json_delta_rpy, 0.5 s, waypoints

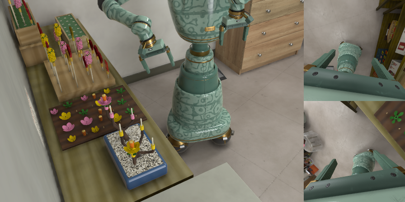R 452 -343 213, 14 32 -94, -28 -90 -34, 110. L 394 22 261, 0 0 -100, 8 -100 0, 110. Base. Camera 1581 -560 949, -77 11 -63, 19 98 -6

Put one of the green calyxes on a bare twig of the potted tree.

{"right": {"position": {"x": -21.8, "y": -82.9, "z": 8.5}, "rotation": {"roll": -18.3, "pitch": 8.2, "yaw": 11.6}}, "left": {"position": {"x": 0.0, "y": 0.0, "z": -0.2}}, "base": {"forward": 0.9, "left": 0.0, "turn_left": 0.0}}
